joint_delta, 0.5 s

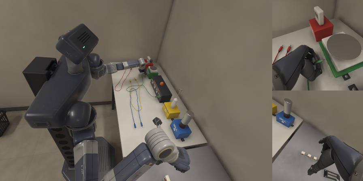R joints 73 86 -47 99 77 -99 18, 460 -372 304, 0 0 -100, 100 0 0, 72, tips 15 -12 123, 16 105 124, 6 44 74, -10 40 66, -21 39 60. L joints 62 65 -61 47 29 -65 89, 566 646 31, 43 -10 -90, 11 -98 16, 1, tips 18 -34 106, 19 -56 108, 7 -45 63, -10 -43 56, -22 -42 51. Torso joints 573. Base. Camera 211 -555 872, 17 73 -66, 98 -11 14

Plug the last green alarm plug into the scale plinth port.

R499500499499499501500499t500500500i500500500m500500500r500500500l500500500 L491504502487501505499499t500490495i501510494m500500500r500500500l501501501 B500500500
